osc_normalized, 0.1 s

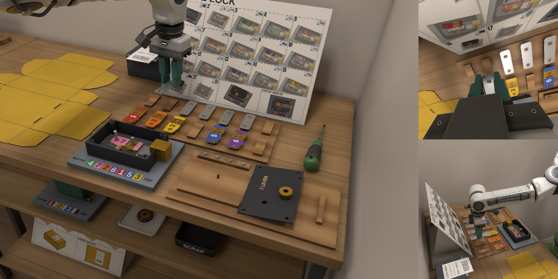R 881 123 938, 1 1 -100, -7 -100 -1, 25. Base. Camera 155 -299 1368, 74 31 -60, 41 -91 4

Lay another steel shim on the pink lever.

[-0.144, -0.021, 0.005, 0.006, 0.000, -0.241, 1.00, 0.000, 0.000, 0.000]
